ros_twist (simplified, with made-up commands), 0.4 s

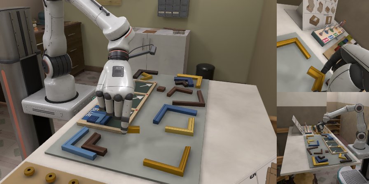R 543 -322 89, -1 -1 -100, 31 -95 0, 31, tips 21 31 177, 22 103 178, 9 63 90, -14 59 80, -31 59 73. Base. Camera 767 -878 472, -28 86 -42, 95 31 0

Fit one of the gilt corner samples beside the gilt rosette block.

twist: {linear: {x: -0.054, y: 0.170, z: 0.000}, angular: {x: 0.00, y: -0.01, z: 1.18}}
gripper: {position: 0.016}
thumb: {thumb_x: 0.000, thumb_y: 0.000, thumb_z: 0.000}
index: {index_x: 0.000, index_y: 0.000, index_z: 0.000}
middle: {middle_x: 0.000, middle_y: 0.000, middle_z: 0.000}
ring: {ring_x: 0.000, ring_y: 0.000, ring_z: 0.000}
little: {little_x: 0.000, little_y: 0.000, little_z: 0.000}
cmd_vel: {linear: {x: 0.000, y: 0.000}, angular: {z: 0.000}}
